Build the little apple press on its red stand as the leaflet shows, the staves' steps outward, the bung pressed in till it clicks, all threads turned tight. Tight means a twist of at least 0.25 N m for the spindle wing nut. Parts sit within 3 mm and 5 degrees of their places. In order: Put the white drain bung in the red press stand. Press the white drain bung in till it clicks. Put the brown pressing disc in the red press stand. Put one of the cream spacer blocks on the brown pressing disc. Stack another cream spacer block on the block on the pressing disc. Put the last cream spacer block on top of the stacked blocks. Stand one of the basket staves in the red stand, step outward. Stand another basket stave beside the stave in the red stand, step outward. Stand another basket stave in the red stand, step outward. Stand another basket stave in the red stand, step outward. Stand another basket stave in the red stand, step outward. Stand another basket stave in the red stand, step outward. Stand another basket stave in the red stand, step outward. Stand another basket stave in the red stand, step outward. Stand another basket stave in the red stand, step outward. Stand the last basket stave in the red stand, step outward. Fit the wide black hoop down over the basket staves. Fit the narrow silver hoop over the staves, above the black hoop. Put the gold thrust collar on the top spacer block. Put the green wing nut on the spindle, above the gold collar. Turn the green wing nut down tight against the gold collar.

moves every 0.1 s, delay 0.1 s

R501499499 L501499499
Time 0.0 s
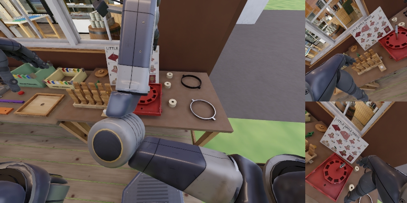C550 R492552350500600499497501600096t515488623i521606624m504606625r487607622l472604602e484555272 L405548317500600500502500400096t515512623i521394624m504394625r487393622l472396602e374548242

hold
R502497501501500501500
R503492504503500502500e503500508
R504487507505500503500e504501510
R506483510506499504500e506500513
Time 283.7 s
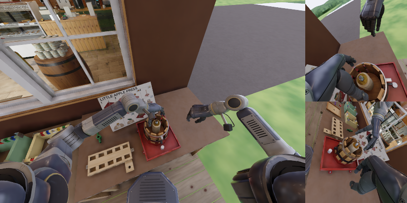C550 R560633327502599511403500523014t515526624i515567625m507543574r490540566l478539560e617599251 L506636331514598486427500432096t516511623i523395624m506398625r490460566l479461559e412607288

hold
L498496499t500496501i501507501m500505500e498495503
L496493498t499488501i500516501m500512500
L489493498501501500500t499484501i500515501m500512500
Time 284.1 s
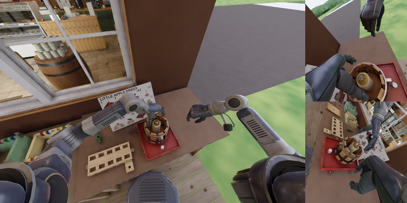C550 R560633327502599511403500523014t515526624i515567625m507543574r490540566l478539560e617599251 L506635331514598486427500432096t516510624i524399625m506397625r490460566l479461559e411606288

L481494498501501501500t500487500i500513500m500512500
L472498498501501501500t500488500i500506500m500512500
L464502497501502501500t500494500i500505500m500506500
L456507496501502502500t500495500i500503500m500505500e476502471
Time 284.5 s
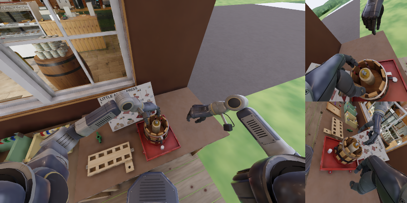C550 R560633327502599511403500523014t515526624i515567625m507543574r490540566l478539560e617599251 L496633330513598487426501433063t515492624i523415625m506414625r490460566l479461559e404607281

L451512496502502502500t500495500i500503500e475502465
L450515496502503502500t501480498i500510500m500509499r500499498l500499498e478503463
L451515496502503502500t500494500i500504500m500504500r499500500l501500500e483502464
L451515497502502502500t500505500i500498500m500499500r500500501l500500501e486500465
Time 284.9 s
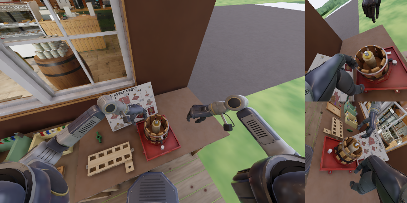C550 R560633327502599511403500523014t515526624i515567625m507543574r490540566l478539560e617599251 L475639329509599490423501436043t515479624i524422625m506420625r490459565l478461558e394608265

L451516497501502502500
L452518496501503502500
L453520496502503502500
L455524497502503502500
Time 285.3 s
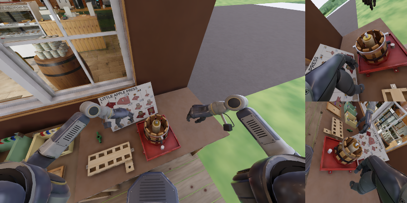C550 R560633327503599511403500523014t515526624i515567625m507543574r490540566l478539560e617599251 L453647328507599492421500438055t515488624i524418625m506418625r490460566l478461560e391609250

L456526497
L457528497501502502500e499500484
L459530497502503502500e500500487
L459531497502502502500e502502490
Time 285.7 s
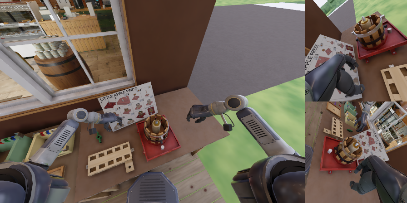C550 R560633327503599511403500523014t515526624i515567625m507543574r490540566l478539560e617599251 L434659327504600494419500441056t515488624i524418625m506417625r490460566l478461560e391610242

L459531497502502502500e502503494
L459530497502502502500
L459530497502502502500
L460530497502502502500
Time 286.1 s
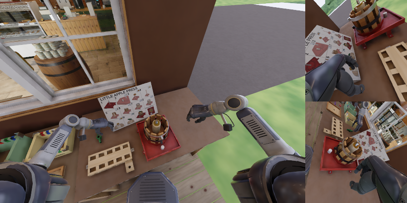C550 R560633327503599511403500523014t515526624i515567625m507543574r490540566l478539560e617599251 L415673326502600497418500443056t515488624i524418625m506417625r490460566l478461560e392611240

L462528497502502501500
L468523497501502501500
L475518497501502501500e498497511
L482513498
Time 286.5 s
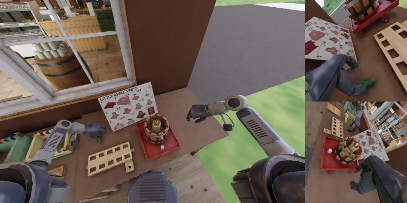C550 R560633327503599511403500523014t515526624i515567625m507543574r490540566l478539560e617599251 L400685325501600499416500446056t515488624i524418625m506417625r490460566l478461560e393612244

L488508499501501501500
L495503499
hold
hold
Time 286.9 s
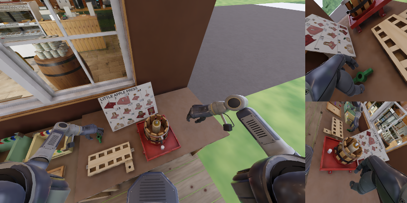C550 R560633327503599511403500523014t515526624i515567625m507543574r490540566l478539560e617599251 L395688325501600500415500447056t515488624i524418625m506417625r490460566l478461560e393611246

L500504501500499501500t500494500i500505500m500505500
L499509504500498501500
L500513504500498500500i500505500m500505500
L501514502t500496500i500505500m500505500
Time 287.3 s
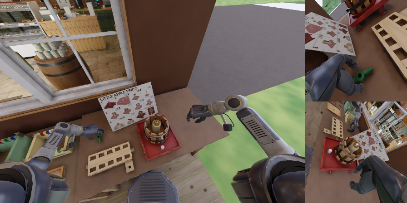C550 R560633327503599511403500523014t515526624i515567625m507543574r490540566l478539560e617599251 L395691326500600500416500445047t515483624i524422625m506422625r490460566l478461560e394612248

L500512500t500497500i500505500m500505500
L500508500t500497500i500505500m500505500
Lt500497500i500505500m500505500
L500501499t500496500i500505500m500505500
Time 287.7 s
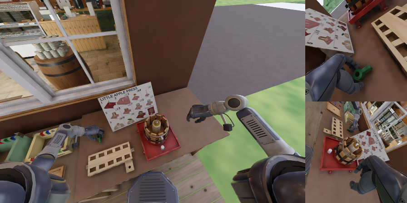C550 R560633327503599511403500523014t515526624i515567625m507543574r490540566l478539560e617599251 L395696327500600500416500445037t515480624i523428625m506428625r490460566l478461560e395613250

Lt500496500i500505500m500505500
Lt500496500i500501500m500505500
Lt500496500i500499500m500505500
Lt500501500i500499500m500505500
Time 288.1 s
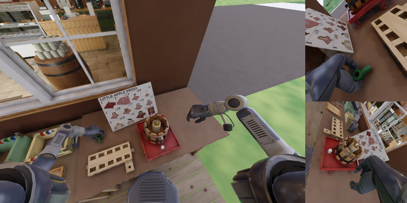C550 R560633327503599511403500523014t515526624i515567625m507543574r490540566l478539560e617599251 L395696327500600500416500445029t515476624i524431626m506434625r490460566l478461560e395614250

Lt500495499i500504499m500502499r500500499l501500499
Lt501487497i499509498m500505498r500500497l501500497
Lt501480495i499510498m500506497
Lt501482495m500507497r500500497l501500497
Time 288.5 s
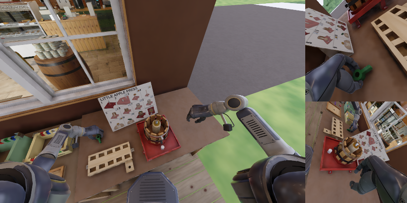C550 R560633327503599511403500523014t515526624i515567625m507543574r490540566l478539560e617599251 L395696327500600500416500445026t515475624i524433625m506436625r490460564l479461558e395614250

Lt501485496r500500497l501500497
Lr500500497
L502499499r500500497l500500498
Lm499506498r500500497l500500498
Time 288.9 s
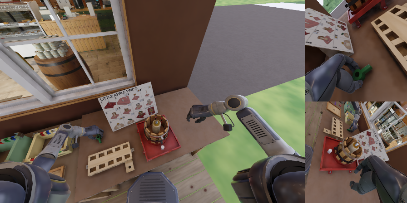C550 R560633327503599511403500523014t515526624i515567625m507543574r490540566l478539560e617599251 L395696327500600500416500445025t515474624i524433625m506436625r491460561l479461555e395614250

L501499500
Lr499499498l500499498
hold
hold
R505500499 L500495499r500499499l500499499
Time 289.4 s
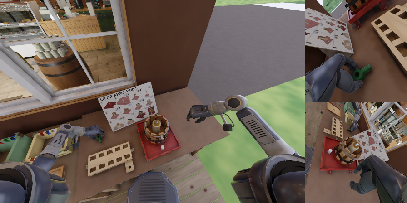C550 R560633327503599511403500523014t515526624i515567625m507543574r490540566l478539560e617599251 L395696327500600500416500445025t515474624i524433625m506436625r490459558l479460552e395614250

R512500499499500500500 L500490499
R520499499 L500482499
R525499500498500501500 L501473499t502485496r500499499l500499499e491492489
R528500500497500501500 L504463499500498500500t502482495i499510497m500507497e489490485
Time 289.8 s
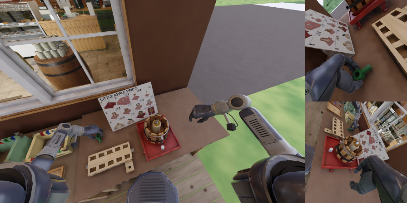C550 R566633327502600510403500523014t515526624i515567625m507543574r490540566l478539560e618598249 L395691327500600500416500445025t515474624i524433626m506436625r490459557l478459551e393612247

R527500500497500501500 L508457499500496500500t502480495i498511497m500508497r500499499e490490483
R521500500 L515456500500493500500t502479494i498512496m500509496e493492481
R514499499499500500500 L523459500500490499500i498512497e496495481
R507499499 L532462500500486499500
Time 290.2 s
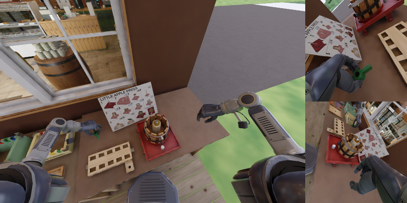C550 R576633327501600506403499523014t515526624i515567625m507543574r490540566l478539560e619596248 L400673327499600500421500438024t515474624i523433625m506436625r490458556l478458550e390608238

L539466500500483500500
R500500499 L545469501500481500500
L548470502500480500500
L548470502500479499500
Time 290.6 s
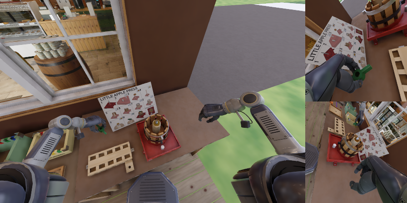C550 R577633327501600506403500523014t515526624i515567625m507543574r490540566l478539560e619596248 L418658328499600499440499420024t516474624i523433626m506436625r490458556l478458550e392610232

L548471501500479499500
L548471501500479500500
L548472501501478500500
L548474501501477499500
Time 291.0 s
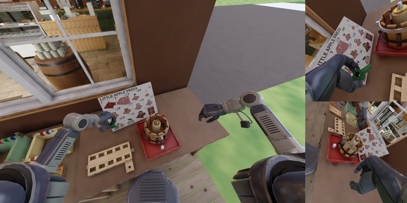C550 R577633327501600506403500523014t515526624i515567625m507543574r490540566l478539560e619596248 L439646329499600499468499405024t516474624i523433626m506436625r490458556l478458550e398617239

L548478501501477499500
L546483501500478500500e527513549
L544487501500480500500e520500557
L545490502500480500500e517488566
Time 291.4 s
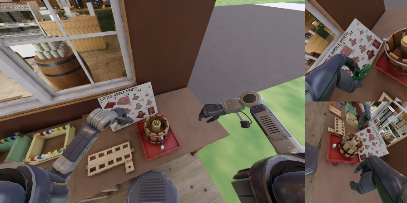C550 R577633327501600506403500523014t515526624i515567625m507543574r490540566l478539560e619596248 L460638329500600499502499400024t516474624i523433626m506436625r490458556l478458550e409622260

L546491502500479500500t501480494i499512496m500508497e523481570
L543492501501481500500e530479563
L534493500501486499500e528483546
L526495499500489499500e524486532
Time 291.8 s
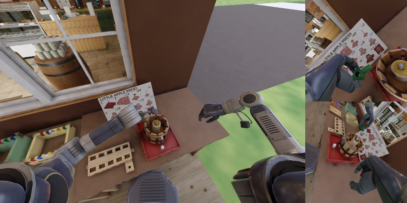C550 R577633327501600506403500523014t515526624i515567625m507543574r490540566l478539560e619596248 L479634330499600500531500405024t515474624i524433625m506436625r490458556l478458550e420614286

L522495499500490499500e524488525
L523495499500491499500e518471534
L526497499500489500500e517448547
L532498501500484500500e532439547
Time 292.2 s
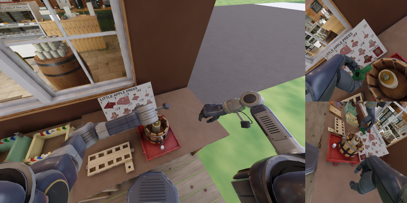C550 R577633327501600506403500523014t515526624i515567625m507543574r490540566l478539560e619596248 L490633331500600500545500411024t515474624i524433625m506436625r490458556l478458550e429601302

L536499501500483500500e543451534
L531500500500485499500e540471518
L521503499500490499500e528486507
L510504499500495499500e515492503
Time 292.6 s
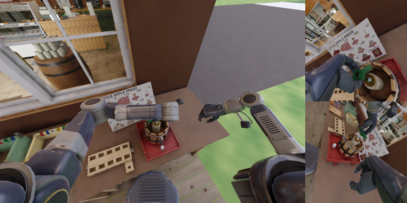C550 R577633327501600506403500523014t515526624i515567625m507543574r490540566l478539560e618596248 L504633331500600500565500424024t515474624i524433625m506436625r490458556l478458550e445586312

L502504499500497499500e507496501
R498499499 L499502499e503500500
Le501500500
hold
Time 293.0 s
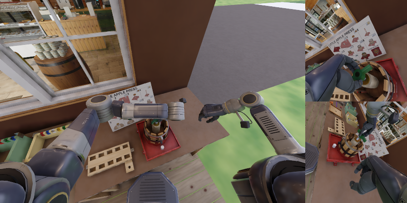C550 R577633327501600506403500523014t515526624i515567625m507543574r490540566l478539560e619596248 L506635331500600499568499426024t515474624i524433625m506436625r490458556l478458550e447585312

hold
hold
hold
L497498499
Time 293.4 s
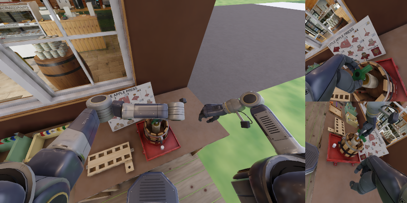C550 R577633327501600506403500523014t515526624i515567625m507543574r490540566l478539560e618596248 L506635331500600499568499426024t515474624i524433625m506436625r490458556l478458550e447585312

R498499499
hold
L499499498
R499499498
hold
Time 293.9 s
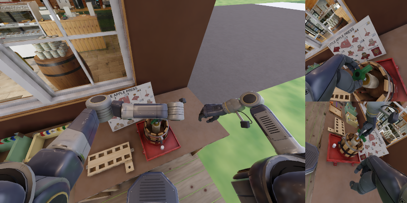C550 R577633327501600506403500523014t515526624i515567625m507543574r490540566l478539560e618596248 L506635331500600499567499426024t515474624i524433625m506436625r490458556l478458550e447585312

L498500498501501500500
L497501497502502499500e497495502
L497503495502503499500e496491503
L498504495502503499500e496494502
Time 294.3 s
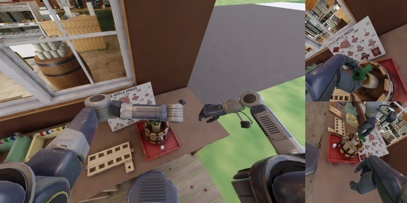C550 R577633327501600506403500523014t515526624i515567625m507543574r490540566l478539560e618596248 L505636330501600502565501424024t515474624i524433625m506436625r490458556l478458550e446583313

R499499499 L498505496501502499500e497496501
L498505498e499496501
L498504499e500493502
L499503499e501493502
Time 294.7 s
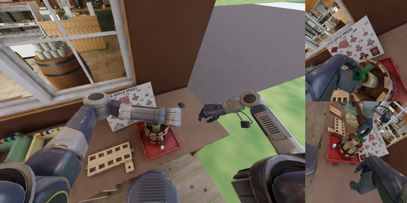C550 R577633327501600506403500523014t515526624i515567625m507543574r490540566l478539560e618596248 L505639330502600502564501423024t515474624i524433625m506437624r490458556l478458550e445581313

L499501498500504500500e497493502
L498501498500510500500
L498502499500519500500
L497502500500528500500i497513496m500506498
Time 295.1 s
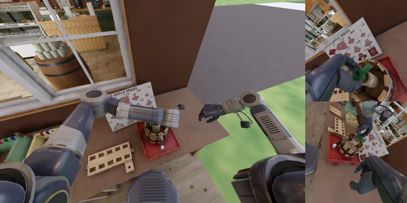C550 R577633327501600506403500523014t515526624i515567625m507543574r490540566l478539560e618596248 L505639330502600502551501414023t516473624i524433625m506437624r490458556l478458550e441578314

L497502500499533500500
L497502500499535500500
L497502500500535500500
L497502500500533500500e467486493
